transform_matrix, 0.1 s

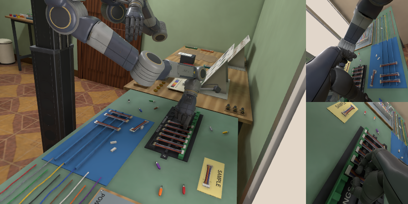R 528 -84 9, 0 -2 -100, -15 -99 2, 2, tips 17 35 107, 18 59 108, 7 45 63, -10 43 56, -22 42 51. L 223 21 319, 6 -25 -97, -23 94 -26, 96, tips 15 12 123, 21 -106 124, 4 -106 125, -13 -107 122, -28 -104 102. Base. Camera 474 -884 490, -11 89 -44, 98 18 12
right matrix: 0.989 -0.148 -0.002 0.528 -0.148 -0.989 -0.017 -0.084 0.001 0.017 -1.000 0.009; gripper: 0.002; thumb: 0.017 0.035 0.107; index: 0.018 0.059 0.108; middle: 0.007 0.045 0.063; ring: -0.010 0.043 0.056; little: -0.022 0.042 0.051
left matrix: -0.971 -0.231 0.061 0.223 -0.239 0.938 -0.252 0.021 0.001 -0.259 -0.966 0.319; gripper: 0.096; thumb: 0.015 0.012 0.123; index: 0.021 -0.106 0.124; middle: 0.004 -0.106 0.125; ring: -0.013 -0.107 0.122; little: -0.028 -0.104 0.102
base: 0.000 0.000 0.000

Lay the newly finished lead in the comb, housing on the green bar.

right matrix: 0.989 -0.150 0.000 0.528 -0.150 -0.989 -0.016 -0.084 0.002 0.016 -1.000 0.009; gripper: 0.000; thumb: 0.017 0.036 0.106; index: 0.018 0.058 0.107; middle: 0.007 0.044 0.063; little: -0.021 0.041 0.051
left matrix: -0.971 -0.231 0.061 0.223 -0.239 0.938 -0.250 0.021 0.000 -0.258 -0.966 0.319
